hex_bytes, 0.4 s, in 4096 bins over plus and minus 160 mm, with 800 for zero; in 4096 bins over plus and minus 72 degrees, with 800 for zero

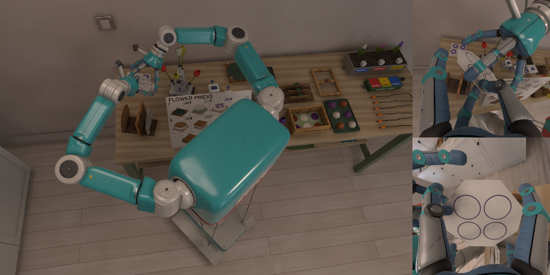R -233 998 774, -52 69 -51, 50 73 47, 126, tips 0 -82 118, 81 0 118, 0 81 118, -81 0 118. L -250 962 726, 18 70 69, 53 -66 53, 0, tips 0 3 121, 76 0 122, 0 -5 122, -76 0 122. Base. Camera 1390, 4 89 45, 100 -4 0

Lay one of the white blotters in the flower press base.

7F87FB85E80080080000080084D8257CC8008268007CC826834800826800800800800800800FF4800800800800800800800800800800800800800800800
